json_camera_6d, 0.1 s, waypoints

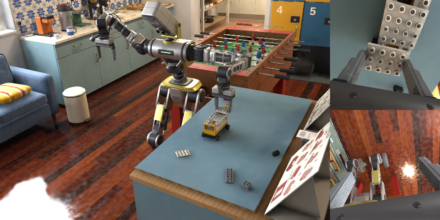R -366 -331 2040, 5 89 45, -85 -20 49, 110. L 309 -6 1729, 6 89 45, -84 -20 51, 63. Base. Camera 1743, -5 -89 -45
{"right": {"position": [-0.366, -0.331, 2.040], "rotation": [-0.528, 0.407, -0.746, -0.848, -0.197, 0.492], "gripper": 0.110}, "left": {"position": [0.309, -0.006, 1.729], "rotation": [-0.541, 0.404, -0.738, -0.839, -0.198, 0.506], "gripper": 0.063}, "base": [0.000, 0.000, 0.000]}

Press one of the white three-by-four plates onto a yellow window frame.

{"right": {"position": [-0.366, -0.331, 2.040], "rotation": [-0.528, 0.407, -0.746, -0.848, -0.197, 0.492], "gripper": 0.110}, "left": {"position": [0.301, -0.008, 1.736], "rotation": [-0.540, 0.404, -0.738, -0.839, -0.198, 0.506], "gripper": 0.053}, "base": [0.000, 0.000, 0.001]}
